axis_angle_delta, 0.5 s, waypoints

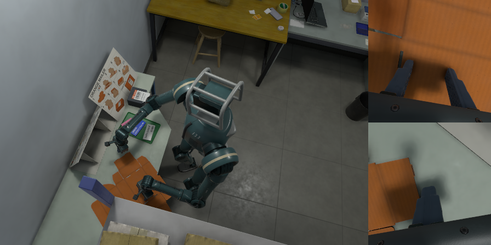R 524 -165 58, 26 4 -96, 27 -96 3, 0. L 462 151 17, 24 9 -97, 30 -96 -2, 52. Base. Camera 408 484 1671, -20 -39 -90, -94 35 5

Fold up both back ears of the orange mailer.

right position: 5.5 1.7 -0.9; rotation: 0.38 -0.93 0.01 3.4
left position: 1.0 -4.1 -0.9; rotation: 0.59 0.57 -0.58 0.3; gripper: 5.2
base: 0.0 0.0 0.0
